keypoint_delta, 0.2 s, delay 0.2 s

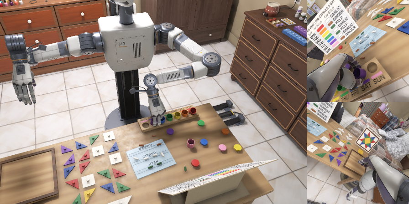R -531 746 799, 0 100 0, 27 0 -96, 96, tips 15 -12 123, 21 106 124, 4 106 125, -13 107 122, -28 104 102. L 16 985 841, 0 100 0, -35 0 94, 28, tips 13 -25 124, 23 -68 125, 6 -68 125, -10 -43 56, -22 -42 51. Base. Camera 1025, 1 71 71, 100 -1 0

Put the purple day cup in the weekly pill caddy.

R499501499501499501501500501 L498506499506501487496501515t507477493i499512497m500510496r500500500l500500500 B500500500
